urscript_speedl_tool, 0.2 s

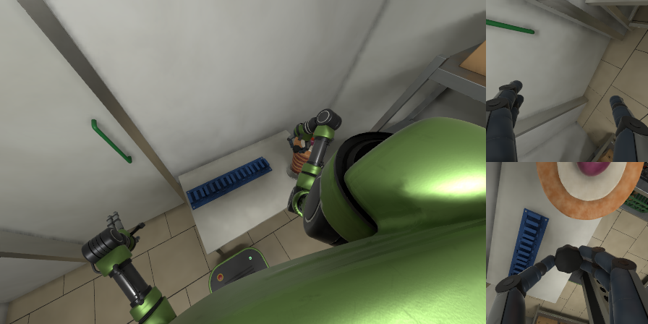R 286 670 549, 0 100 1, 84 1 -54, 33, tips 0 -25 144, 12 25 146, -12 25 146. L -508 739 159, -54 64 55, 45 77 -45, 126, tips 0 75 145, 12 -74 147, -12 -74 147. Base. Head -29 56. Camera 1071, 0 83 56, 100 0 0

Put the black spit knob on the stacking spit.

speedl(in_tool([0.204, 0.060, -0.115, 0.00, -0.02, 0.50]), a=5) # right
rq_move(219) # right
set_thumb([0.000, 0.000, 0.000]) # right
set_index([0.000, 0.000, 0.000]) # right
set_middle([0.000, 0.000, 0.000]) # right
speedl(in_tool([0.002, 0.000, -0.001, 0.00, 0.00, 0.00]), a=5) # left
rq_move(0) # left
set_thumb([0.000, 0.000, 0.000]) # left
set_index([0.000, 0.000, 0.000]) # left
set_middle([0.000, 0.000, 0.000]) # left
set_base([0.000, 0.000, 0.00])
set_head([0.00, 0.00])
